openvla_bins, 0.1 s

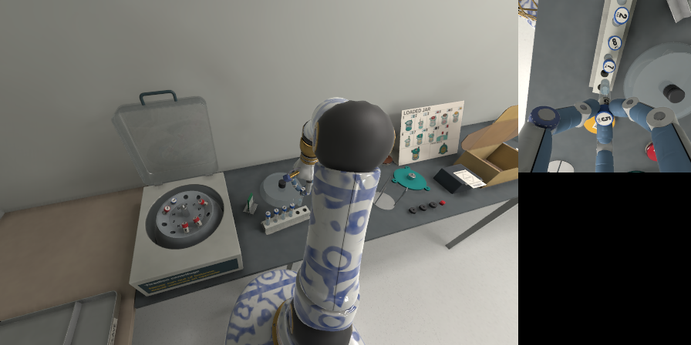R 161 62 763, 1 71 71, -9 -71 70, 14, tips 0 -14 146, 12 7 146, -14 8 146. Base. Camera 770, 0 -70 -71

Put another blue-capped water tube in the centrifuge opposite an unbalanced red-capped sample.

128 122 122 128 128 128 0 128 129 127 127 127 127 129 127 127 128 128 128
